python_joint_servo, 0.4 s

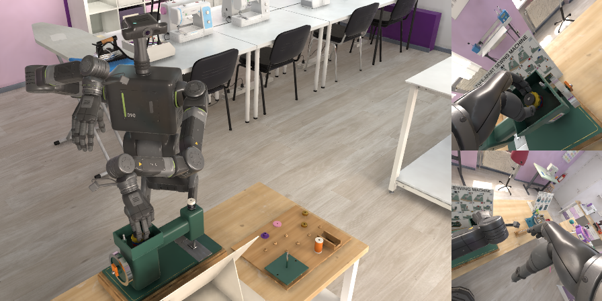R joints 119 12 -83 79 -99 94 -114, 506 8 536, 0 0 -100, 100 0 0, 96, tips 15 -12 123, 21 106 124, 4 106 125, -13 107 122, -28 104 102. L joints 64 7 -40 68 5 -106 68, 628 159 268, 0 0 -100, -70 -71 0, 33, tips 15 -23 124, 24 -71 126, 6 -71 125, -10 -40 66, -22 -39 59. Torso joints 373. Base. Camera 1712 637 1280, -84 -15 -52, -17 99 -1
right.servo_j([2.078, 0.217, -1.447, 1.374, -1.723, 1.633, -1.995])
right.gripper.move(0.096)
right.move_thumb(0.015, -0.012, 0.123)
right.move_index(0.021, 0.106, 0.124)
right.move_middle(0.004, 0.106, 0.125)
right.move_ring(-0.013, 0.107, 0.122)
right.move_little(-0.028, 0.104, 0.102)
left.servo_j([1.120, 0.130, -0.701, 1.186, 0.095, -1.854, 1.191])
left.gripper.move(0.033)
left.move_thumb(0.015, -0.023, 0.124)
left.move_index(0.024, -0.071, 0.126)
left.move_middle(0.006, -0.071, 0.125)
left.move_ring(-0.010, -0.040, 0.066)
left.move_little(-0.022, -0.039, 0.059)
torso.move(0.373)
base.move(0.000, 0.000, 0.000)

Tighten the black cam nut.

right.servo_j([2.079, 0.218, -1.447, 1.377, -1.722, 1.633, -1.994])
left.servo_j([1.174, 0.039, -0.685, 1.014, 0.003, -1.942, 1.384])
left.move_thumb(0.015, -0.023, 0.125)
left.move_little(-0.021, -0.039, 0.059)
